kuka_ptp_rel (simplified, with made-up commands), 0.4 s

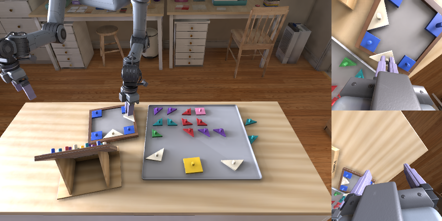R joints 35 -10 -20 74 10 -110 22, 581 -51 209, 0 0 -100, -16 -99 0, 94. L joints -9 -12 23 114 7 -95 -61, 373 335 74, 16 -8 -98, -49 -87 -1, 12. Torso joints 644. Camera 952 838 788, -64 -34 -69, -45 89 -1

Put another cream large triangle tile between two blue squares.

L: PTP_REL {A1 -0.22, A2 -0.47, A3 -0.56, A4 0.01, A5 -0.64, A6 0.18, A7 -0.74}
L: GRIP(0.0)
